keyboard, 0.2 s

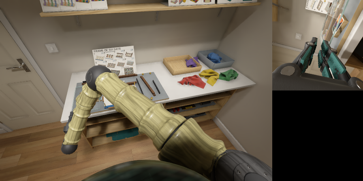R -444 725 497, -23 0 97, 0 100 0, 15. Base. Head -24 44. Camera 1650, 0 70 72, 100 0 0

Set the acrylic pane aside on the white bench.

> d1 f7 w3 k4 l1 z2
